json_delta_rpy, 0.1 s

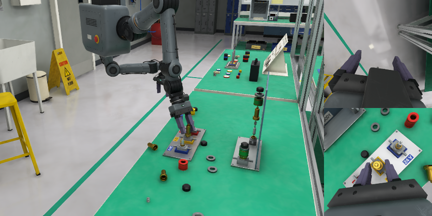R -24 -743 864, -4 -55 -83, -100 6 0, 40. L 461 41 704, 0 0 -100, 0 -100 0, 94. Base. Camera -853 -1607 1468, 57 72 -39, 78 -62 0

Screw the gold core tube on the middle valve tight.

{"right": {"position": {"x": -0.1, "y": -1.1, "z": -1.8}, "rotation": {"roll": 3.8, "pitch": -0.2, "yaw": 0.0}}}
